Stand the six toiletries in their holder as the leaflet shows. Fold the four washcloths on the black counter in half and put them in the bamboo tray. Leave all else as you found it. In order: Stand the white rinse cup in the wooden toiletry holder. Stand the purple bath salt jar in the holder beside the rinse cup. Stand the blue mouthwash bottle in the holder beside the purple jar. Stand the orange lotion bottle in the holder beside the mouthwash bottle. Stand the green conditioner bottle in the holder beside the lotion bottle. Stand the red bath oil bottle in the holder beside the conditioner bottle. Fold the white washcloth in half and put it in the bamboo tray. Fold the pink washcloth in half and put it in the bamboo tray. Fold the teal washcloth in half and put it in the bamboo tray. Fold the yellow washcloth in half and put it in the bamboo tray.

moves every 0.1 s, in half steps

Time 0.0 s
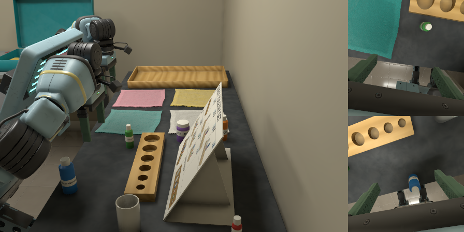C524 R442605466501600500489500401110e421581398 L436600551500600499490499401110e383567603

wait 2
R500502500 L500502500
Re501496498 Le499494502
Re499492496 Le499488504
Re499490496 Le499486504
Re499490496 Le499486504
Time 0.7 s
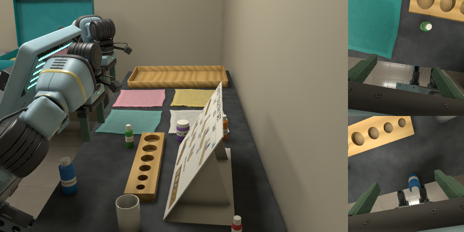C524 R442605466501600500489500401110e421579398 L436601551500600499490499401110e383565604

Re499488496 Le498482506
Re500486494 Le500480506
R500502500e500484494 L500502500e500478506
Re500484494 Le498476506
Re498482493 Le498474506
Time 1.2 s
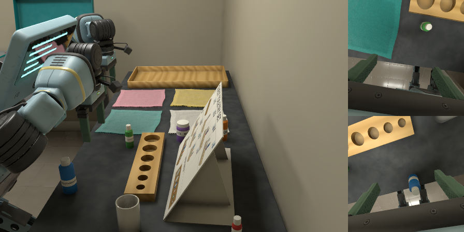C524 R442605466501600500489500401110e421575396 L436601551500600500490500401110e383560605

Re498480493 Le500472506
Re498478493 Le500470506
Re500480494 Le500468506
Re500480494 Le502468507
Re498478493 Le502468507
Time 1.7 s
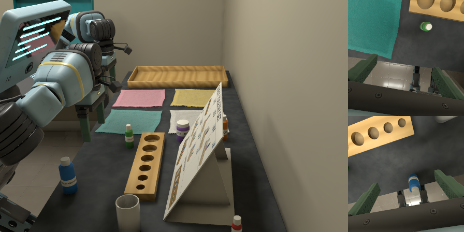C524 R442605466501600500489500401110e420570394 L436601551500600500490500401110e383551607

Re498478493 Le503468505
Re499478496 Le503468505
Re499478496 Le503468505
Re499478496 L500500500e503468503
Re499478496 L498500499e503470503
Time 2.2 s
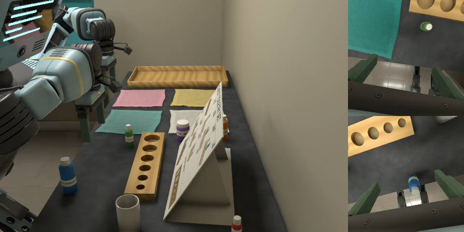C524 R442605466500600500489500401110e420564393 L436601551500600500490500401110e384543608

Re499480496 Le503470503
Re499480496 Le506470502
Re499478498 Le506468502
Re499478498 Le506468502
Re499478498 Le506468500
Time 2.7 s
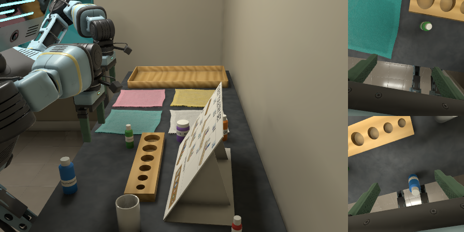C524 R442605466501600500489500401110e420558392 L436601551500600500490500401110e385534608

Re499480498 Le506468500
Re499480498 L500498500e508468500
Re498476499 Le509466498
Re498476499 Le509464498
R500498500e496474499 Le509462496
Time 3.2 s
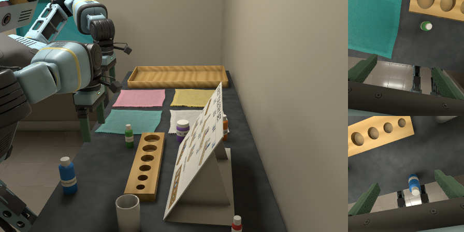C524 R442605466500600500489500401110e420552392 L436601551500600500490500401110e388525607

Re496476501 L500498500e509464496
Re496480501 L498498499498500501500e507472496
Re498484501 Le505478497
Re498486501 Le505482497
Re498488501 L500498500e505484497
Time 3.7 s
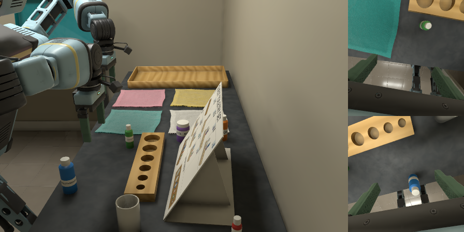C524 R442605466500600500489500401110e419546392 L436601551499600499490499401110e390517606

R500496500 Le503488497
L500496500501500498500
hold
R500498500 L500498500
hold
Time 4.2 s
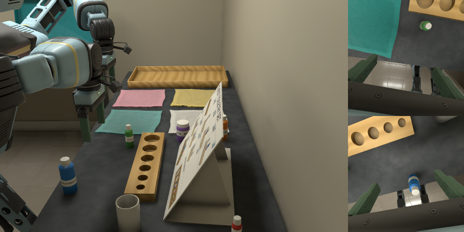C524 R442605466500600500489500401110e418545392 L436601551500600499490499401110e390516606

hold
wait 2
L503496505
L504494509
L506492516501502498500e490498508
L508492523501502496500e485498510
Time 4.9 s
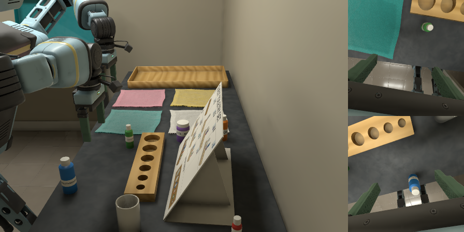C524 R442604466501600500489500401110e418545392 L437599554501600500489500401110e389516607

L511490528500500494500e479502515
L511488534499500496500e474506518
L512484541500502494500e470508519
L511486544502502494500e467512522
L510486548502502494500e465514523
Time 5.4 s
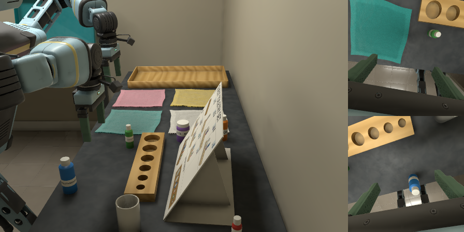C524 R442605466500600500489500401110e418545392 L440596564506600500488500401110e382518612

L509488552500504494500e462518525
L508488554498506493500e460520526
L506490555499506496500e462526527
L504492555499506496500e463530527
L502496554497508495500e463536527
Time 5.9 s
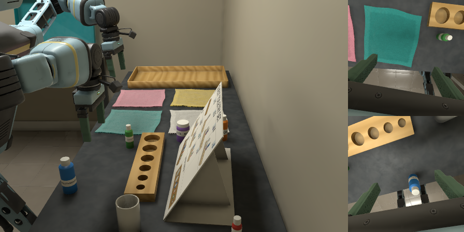C524 R442604466501600500489500401110e418545392 L441594579511599497482499402110e371525620

L500500552497510495500
L501508550497512497500
L500510546497514497500e475548524
L500514539497518497500e479554523
L501520534497520497500e484556521
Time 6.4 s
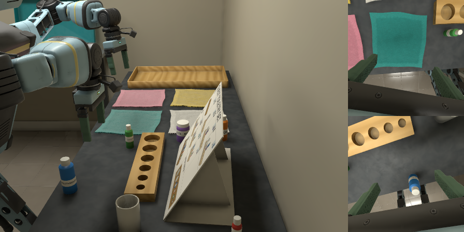C524 R442605466500600500489500401110e418545392 L441597591513599491468495405110e364538627

L503524528494522498500e493558517
L505524520494524498500e500560515
L509526513496526499500e507558512
L511528505498530499500e516556509
L515528498498532499500e521552506
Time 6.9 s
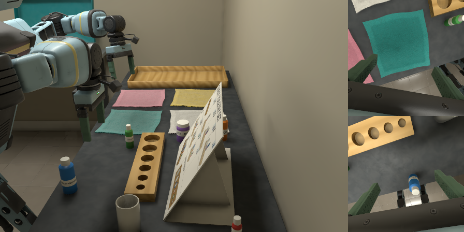C524 R442604466501600500489500401110e418545392 L443604595510598483445492417110e364553630

L519526493499532498500e526548503
L520524489499534498500e529540500
L521520485501536498500e536536497
L524516482502536499500e538534496
L524512480505536497500e543528493
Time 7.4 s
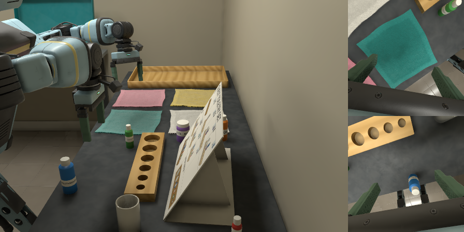C524 R442604466501600500489500401110e418545392 L449609591506598480421492439110e373564630

L524510480505536497500e544520491
L527508478507536498500e544514489
L526502480507534498500e545506487
L524496482509534498500e539500488
L523496484509532498500e537498487
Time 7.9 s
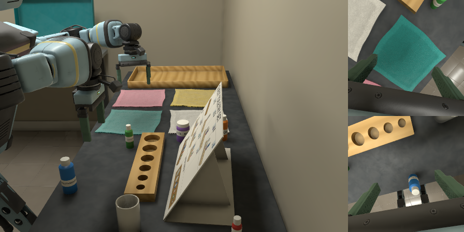C524 R442604466501600500489500401110e418545393 L456610586502599486405497468110e385568626

L523494484509530498500e539492486
L521492485511528499500e537494485
L518488488511524499500e528492487
L517488490509522498500e524490488
L516492494508520500500e522488489
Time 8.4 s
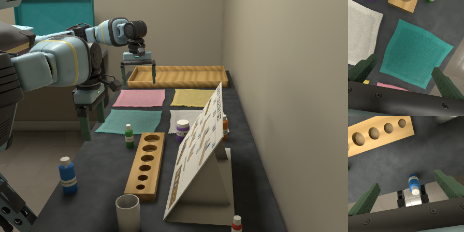C524 R442604466501600500489500401110e418544393 L461608582500600494400500492110e394565623

L512494495508516500500e519492491
L512490495507514498500e514490494
L509490496506510500500e512490493
L507492498504508499500
L504494499502506499500
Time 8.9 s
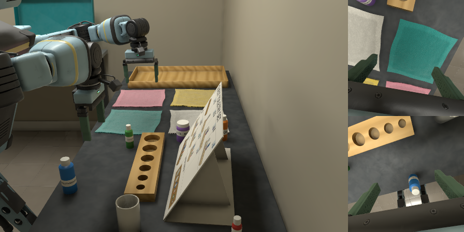C524 R442604465501600500489500401110e418544393 L464606581500600500400500503110e398563620

hold
hold
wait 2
R501500498
R499500496 B500502500
R498500493 B501504500
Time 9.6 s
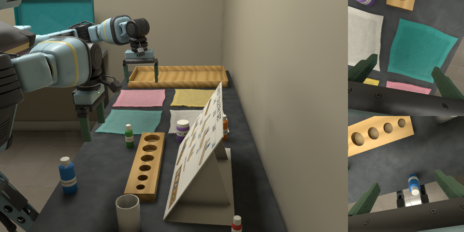C524 R442605465500600500489500401110e418544392 L464606581500600500400500504110e398563621

R496500491 B501505500
R497500489 B501507500
R496500484 B501508500
R495500482 L500500500 B502509500
R493500479 B502511500
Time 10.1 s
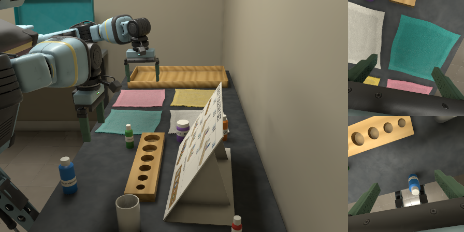C524 R442605465501600500489500401110e418545392 L465606585500600500400500504110e399563624

R494500478 B502512500
R494500478 B502513500
R492500475 B503514500
R491500471 B503514500
R493500471 B503515500
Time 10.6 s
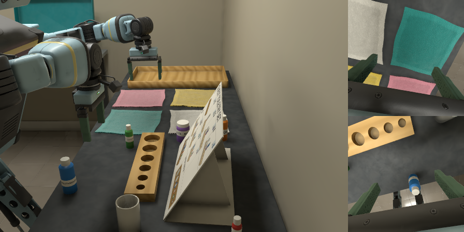C524 R442605466501600500489500401110e416545393 L467606592500600500400500504110e401563631

R492500469 B503516500
R491498471 B503516500
R491500471 B503516500
R492500469 B503516500
R490500468 B502516500
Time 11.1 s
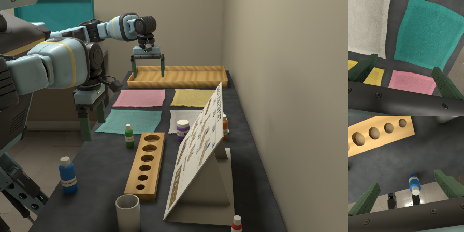C524 R442605466501600500489500401110e414546394 L470606601500600500400500504110e404563640

R492500469 B502516500
R491500471 B503515500
R491500473 B503515500
R493500473 B503514500
R494500476 B502513500
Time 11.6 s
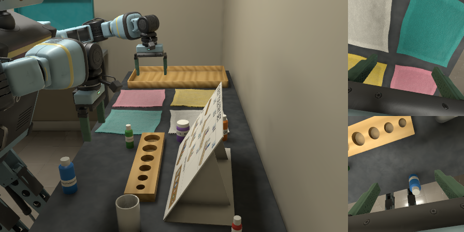C524 R442605466501600500489500401110e411547395 L472606609500600500400500504110e406563648

R494500478 B502512500
R493500479 B502511500
R495500480e485496486 B502510500
R497500482 B501508500
R495500486 B501507500
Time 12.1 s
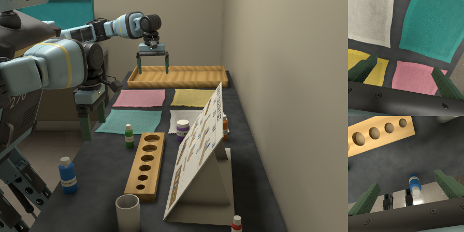C524 R442605466500600500489500401110e409547397 L474606615500600500400500504110e408564654

R497498489 B501506500
R498500493 B501504500
R499502496
B500501500
R499500498
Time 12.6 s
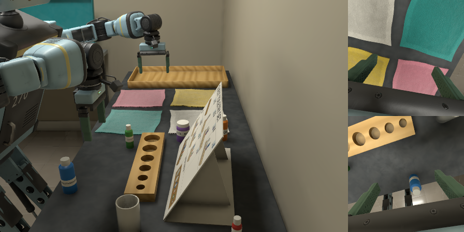C524 R442605466501600500489500401110e408548397 L474606616500600500400500504110e408563656

hold
hold
hold
R501500498
R505504491
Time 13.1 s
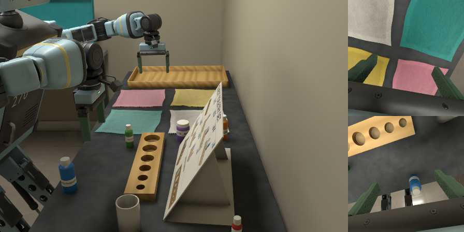C524 R442605466501600500489500401110e408548397 L474606616500600500400500504110e408563656

R514510481500502500496
R524520465500504500500
R532528451500506500497
R537532442500508500500
R541532441500508500497
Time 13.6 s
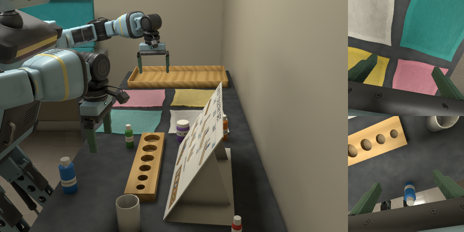C524 R448610456500600500485500401103e404552393 L474606616500600500400500504110e408563656

R542534439500506500500
R540534438500506500497
R539534440500508500500e490512491
R539532440500508500496e493510494
R542532439498508499500e493510494
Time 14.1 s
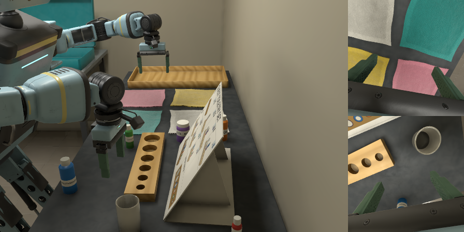C524 R459619439500600500478500402093e401557390 L474606616500600500400500504110e408564656

R542534439498506499500
R539532442501506498500
R535530447501506498497
R528520460500506500500
R517514476
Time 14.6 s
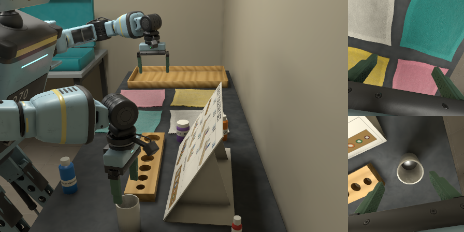C524 R469627424500600500473500404090e401561390 L474606616500600500400500504110e408563656

R507506489
hold
R500500500
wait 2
R500506500
R499514498498500499496
